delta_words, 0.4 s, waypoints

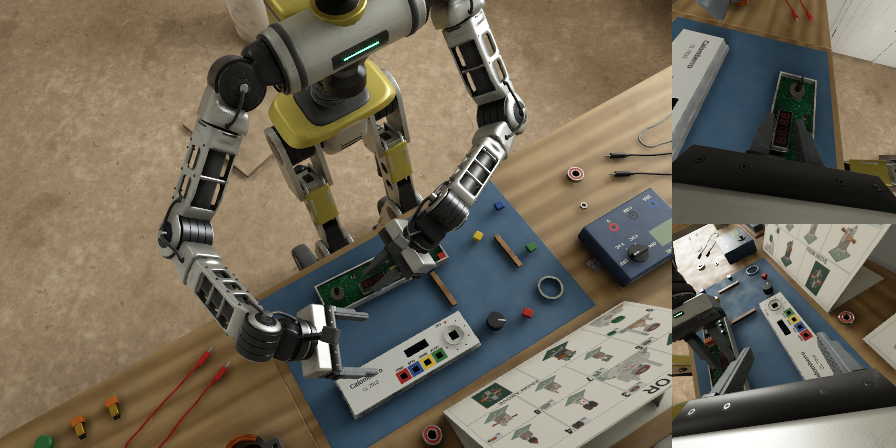R -35 980 270, 76 64 11, 13 1 -99, 88. L -15 1060 424, -67 67 -34, -45 0 89, 27. Base. Camera 1958, -8 89 46, 100 9 0

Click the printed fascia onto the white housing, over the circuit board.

R right 15 down 10 near 5 cw 23 tipleft 1 L right 10 up 50 cw 1 B500500500
